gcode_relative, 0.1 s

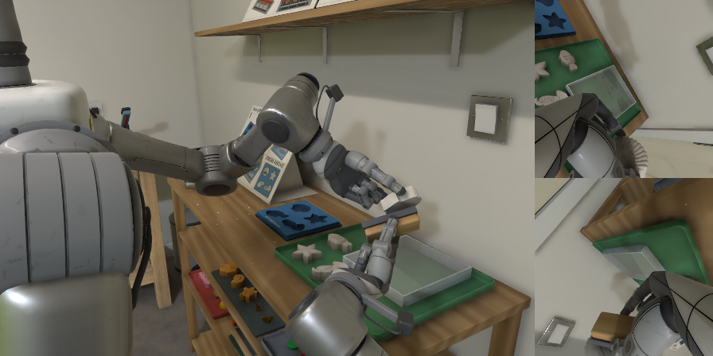R 538 -174 190, 76 27 60, 50 34 -79, 19, tips 15 28 133, 17 77 136, 7 49 68, -11 46 61. L 575 -147 236, 33 -88 -35, -55 -48 68, 31, tips 13 -17 134, 15 -81 135, 7 -49 67, -11 -46 60. Base. Camera 55 -554 480, 51 80 -31, 83 -55 -4

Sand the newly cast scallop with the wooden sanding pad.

T1 G91 G1 X0.1 Y0.3 Z0.0 A0.0 B0.0 C0.0 S4.0
T2 G91 G1 X-4.4 Y1.9 Z-4.5 A0.5 B0.1 C-0.2 S16.2
